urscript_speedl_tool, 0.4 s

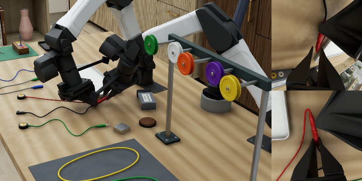R -127 630 1316, 32 95 -3, 61 -23 -75, 10. L -86 611 1327, -22 78 59, -61 -58 54, 17. Camera 645, 1 41 91, 100 -1 0

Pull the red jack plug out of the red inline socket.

speedl(in_tool([0.000, 0.000, 0.000, 0.00, 0.00, 0.00]), a=5) # right
rq_move(255) # right
speedl(in_tool([0.019, -0.003, 0.039, -0.01, 0.02, 0.01]), a=5) # left
rq_move(199) # left
